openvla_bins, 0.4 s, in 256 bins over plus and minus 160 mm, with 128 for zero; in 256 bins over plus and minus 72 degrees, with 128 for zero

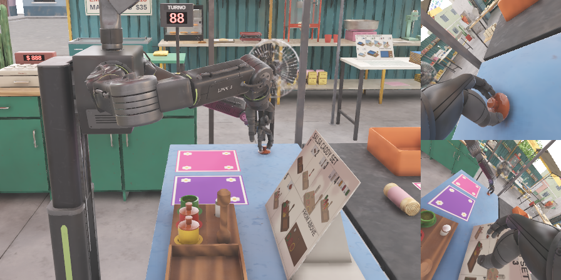R 115 -15 1192, 0 95 30, 31 -29 91, 44, tips 13 11 104, 20 67 105, 5 68 105, -8 34 56, -17 33 50. L 237 33 2005, 0 95 30, -75 20 -64, 36, tips 12 -15 105, 20 -64 105, 5 -64 105, -8 -34 55, -18 -34 49. Base. Camera 670, 0 -95 -31

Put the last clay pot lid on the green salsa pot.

128 128 128 128 128 128 141 128 128 128 128 128 128 128 128 128 128 128 128 128 128 128 128 128 128 128 128 128 64 128 120 128 127 134 128 128 134 128 128 128 128 128 129 129 128 128 128
